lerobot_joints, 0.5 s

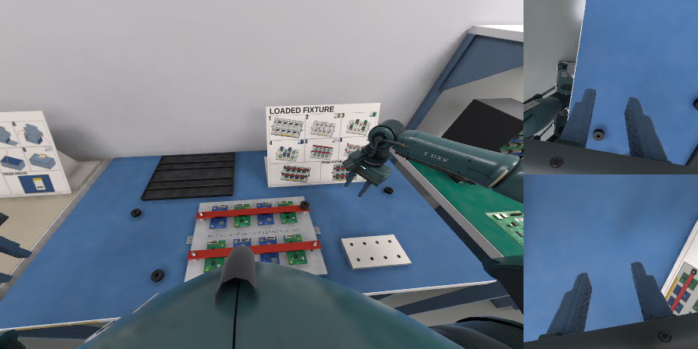R joints 66 64 -76 97 -101 85 94, 454 -358 85, -1 0 -100, 88 48 -1, 42. L joints 109 108 -103 128 -91 99 -71, 262 447 188, 0 0 -100, 100 -2 0, 32. Torso joints 458. Base. Camera 110 -8 538, 70 -7 -72, -10 -99 0
{"right_j1.pos": 66.4, "right_j2.pos": 63.9, "right_j3.pos": -75.6, "right_j4.pos": 96.7, "right_j5.pos": -100.6, "right_j6.pos": 84.9, "right_j7.pos": 93.5, "right_grip.pos": 38, "left_j1.pos": 109.5, "left_j2.pos": 108.3, "left_j3.pos": -102.6, "left_j4.pos": 127.7, "left_j5.pos": -91.1, "left_j6.pos": 98.6, "left_j7.pos": -71.0, "left_grip.pos": 29, "t1.pos": 458.2, "forward.pos": 0.0, "left.pos": 0.0, "turn_left.pos": 0.0}

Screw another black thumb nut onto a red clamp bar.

{"right_j1.pos": 65.7, "right_j2.pos": 65.8, "right_j3.pos": -74.9, "right_j4.pos": 74.0, "right_j5.pos": -98.1, "right_j6.pos": 81.0, "right_j7.pos": 37.1, "right_grip.pos": 38, "left_j1.pos": 109.5, "left_j2.pos": 108.2, "left_j3.pos": -102.6, "left_j4.pos": 127.6, "left_j5.pos": -91.1, "left_j6.pos": 98.6, "left_j7.pos": -71.0, "left_grip.pos": 29, "t1.pos": 458.2, "forward.pos": -0.2, "left.pos": 0.2, "turn_left.pos": 0.0}
